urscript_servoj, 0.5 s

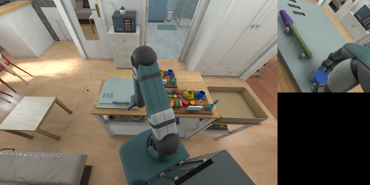R joints 4 44 138 -42 0, 468 -13 840, 4 0 -100, 100 -7 4, 27, tips 15 25 124, 21 67 126, 4 67 126. Torso joints 700. Base. Head -24 53. Camera 8 143 1644, 55 -24 -80, -40 -91 0
servoj([0.0685, 0.7757, 2.4076, -0.7250, -0.0009])
rq_move(182)
set_thumb([0.015, 0.025, 0.124])
set_index([0.021, 0.067, 0.126])
set_middle([0.004, 0.067, 0.126])
set_torso([0.700])
set_base([0.000, 0.000, 0.0000])
set_head([-0.4159, 0.9203])

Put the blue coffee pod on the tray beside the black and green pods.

rq_move(230)
set_thumb([0.015, 0.031, 0.124])
set_index([0.021, 0.062, 0.125])
set_middle([0.004, 0.062, 0.125])
set_base([0.000, 0.000, -0.0001])
